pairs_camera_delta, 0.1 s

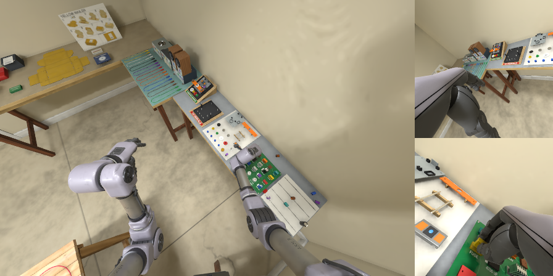R 289 96 938, 6 39 92, 79 -58 19, 2, tips 14 39 123, 21 56 125, 5 55 125, -12 42 56, -28 40 51. L -290 81 579, -7 38 92, -5 92 -38, 96, tips 15 12 123, 26 -105 124, 5 -106 125, -16 -106 122, -40 -102 103. Base. Head -6 64. Camera 930, 0 -43 -90

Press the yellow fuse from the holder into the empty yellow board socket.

R: position x=+0 y=+5 z=+6 rotation rx=-0.1 ry=-0.1 rz=+0.0 grip=-2 thumb thumb_x=+10 thumb_y=+47 thumb_z=-33 index index_x=-2 index_y=-29 index_z=-16 middle middle_x=+0 middle_y=-27 middle_z=-18 ring ring_x=+0 ring_y=+1 ring_z=+0 little little_x=+0 little_y=+0 little_z=+0 | L: position x=+0 y=+0 z=+0 thumb thumb_x=+0 thumb_y=+0 thumb_z=+0 little little_x=+0 little_y=+0 little_z=+0 | base forward=+0 left=+0 turn_left=+0.0
